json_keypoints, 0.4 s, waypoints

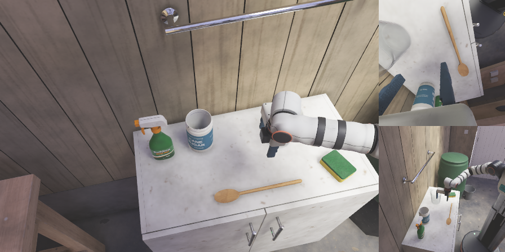R 336 -389 150, 1 3 -100, -62 79 2, 96. Camera 252 61 900, 38 -44 -82, -82 -56 -8
{"arm": {"points": [335.1, -392.3, 269.7, 371.7, -434.4, 148.7, 300.1, -343.1, 150.8]}}

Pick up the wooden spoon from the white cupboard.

{"arm": {"points": [276.9, -358.5, 193.7, 320.9, -396.8, 73.9, 238.9, -314.8, 73.7]}}
